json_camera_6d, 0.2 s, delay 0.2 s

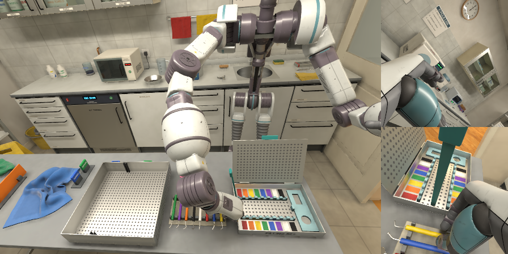R 116 309 667, -7 60 80, 97 23 -9, 2, tips 21 42 153, 24 74 154, 8 54 93. L 452 30 389, -100 6 4, 0 -50 87, 119, tips 21 14 152, 30 -130 154, 6 -130 154. Base. Camera 703, -8 -80 -60
{"right": {"position": [0.116, 0.309, 0.667], "rotation": [0.239, -0.765, 0.598, 0.968, 0.234, -0.088], "gripper": 0.002, "thumb": [0.021, 0.042, 0.153], "index": [0.024, 0.074, 0.154], "middle": [0.008, 0.054, 0.093]}, "left": {"position": [0.452, 0.030, 0.389], "rotation": [-0.074, -0.864, -0.497, -0.001, -0.499, 0.867], "gripper": 0.119, "thumb": [0.021, 0.014, 0.152], "index": [0.030, -0.130, 0.154], "middle": [0.006, -0.130, 0.154]}, "base": [0.000, 0.000, 0.000]}

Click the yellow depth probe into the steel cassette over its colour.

{"right": {"position": [0.115, 0.311, 0.669], "rotation": [0.247, -0.765, 0.595, 0.967, 0.239, -0.094], "gripper": 0.002, "thumb": [0.021, 0.042, 0.153], "index": [0.024, 0.074, 0.155], "middle": [0.008, 0.054, 0.093]}, "left": {"position": [0.452, 0.030, 0.389], "rotation": [-0.074, -0.865, -0.497, -0.001, -0.498, 0.867], "gripper": 0.119, "thumb": [0.021, 0.013, 0.152], "index": [0.030, -0.130, 0.154], "middle": [0.006, -0.130, 0.154]}, "base": [0.000, 0.000, 0.000]}
